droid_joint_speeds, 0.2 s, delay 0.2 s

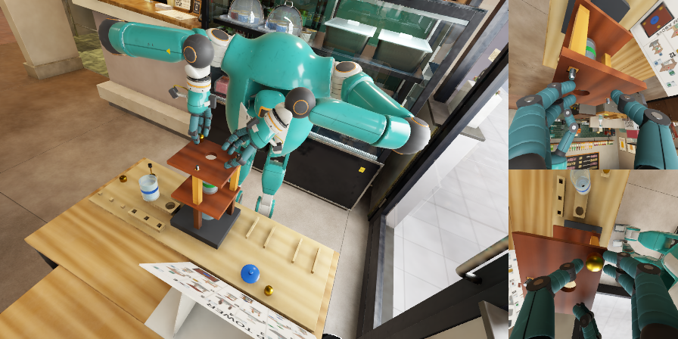R joints 93 64 -59 121 102 -97 -105, 379 -151 333, 0 1 -100, -100 -7 0, 28, tips 0 -23 146, 12 22 146, -12 22 147. L joints 88 53 -60 118 -97 58 104, 434 -38 334, 21 -62 -76, 95 31 0, 51, tips 0 34 145, 12 -34 147, -12 -33 147. Torso joints 469. Base. Camera 923 95 751, -74 -9 -67, -25 96 15

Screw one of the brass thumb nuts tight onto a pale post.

[-0.07, -0.06, 0.11, 0.01, -0.04, -0.10, -1.90, 0.77, 0.000, 0.000, 0.000, 0.000, 0.000, 0.000, 0.000, 0.000, 0.000, 0.00, 0.00, 0.00, 0.00, 0.00, 0.00, 0.00, 0.59, 0.000, 0.000, 0.000, 0.000, 0.000, 0.000, 0.000, 0.000, 0.000, 0.000, 0.000, 0.000, 0.00]
